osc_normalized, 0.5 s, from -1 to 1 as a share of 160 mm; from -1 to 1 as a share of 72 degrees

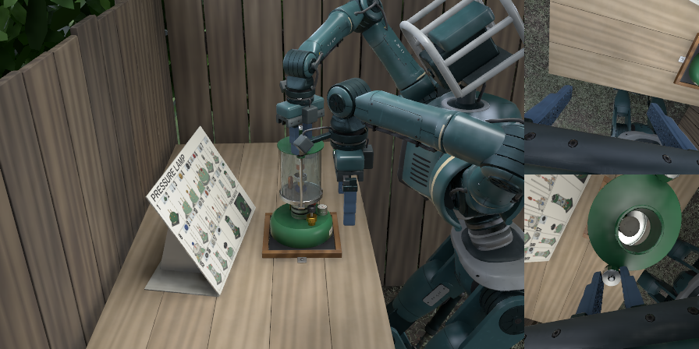R 394 -53 301, 0 0 -100, -79 -62 0, 25. L 314 273 332, 0 0 -100, 0 -100 0, 110. Base. Camera 413 1234 881, 5 -89 -45, -100 -4 -4

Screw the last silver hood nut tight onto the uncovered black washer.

[0.006, 0.000, 0.004, 0.001, -0.001, 0.820, 0.27, 0.000, 0.000, 0.000, 0.000, 0.000, 0.000, -1.00, 0.000, 0.000, 0.000]
